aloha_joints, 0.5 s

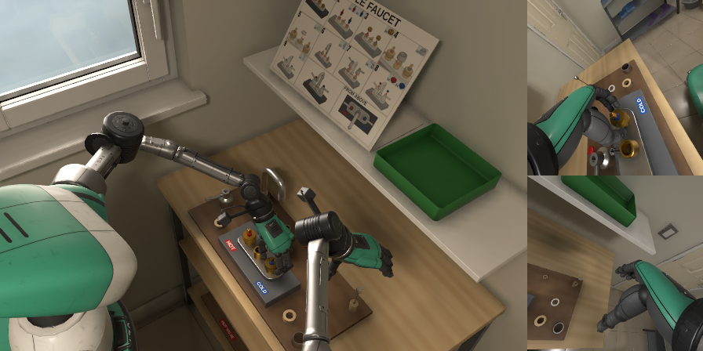R joints 101 17 -87 84 -117 82 -112, 570 27 327, 0 0 -100, 100 0 0, 96, tips 15 -12 123, 21 106 124, 4 106 125, -13 107 122, -28 104 102. L joints 81 66 -100 96 113 -42 -52, 471 242 91, -2 0 -100, -42 91 1, 42, tips 16 -18 125, 24 -76 125, 6 -75 125, -10 -41 63, -21 -39 56. Torso joints 302. Base. Camera 195 -479 1237, 22 65 -73, 95 -31 2
[1.415, 1.155, -1.741, 1.670, 1.969, -0.739, -0.901, 0.44, 0.016, -0.018, 0.125, 0.024, -0.076, 0.125, 0.006, -0.075, 0.125, -0.010, -0.041, 0.063, -0.021, -0.039, 0.056, 1.770, 0.299, -1.510, 1.469, -2.049, 1.429, -1.951, 1.00, 0.015, -0.012, 0.123, 0.021, 0.106, 0.124, 0.004, 0.106, 0.125, -0.013, 0.107, 0.122, -0.028, 0.104, 0.102, 0.302, 0.000, 0.000, 0.000]

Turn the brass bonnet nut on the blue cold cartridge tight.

[1.501, 1.249, -1.884, 1.956, 1.051, -0.576, 0.498, 0.44, 0.015, -0.018, 0.125, 0.023, -0.075, 0.125, 0.006, -0.075, 0.125, -0.010, -0.040, 0.066, -0.022, -0.039, 0.059, 1.771, 0.298, -1.510, 1.469, -2.049, 1.430, -1.951, 1.00, 0.015, -0.012, 0.123, 0.021, 0.106, 0.124, 0.004, 0.106, 0.125, -0.013, 0.107, 0.122, -0.028, 0.104, 0.102, 0.302, 0.000, 0.000, 0.000]
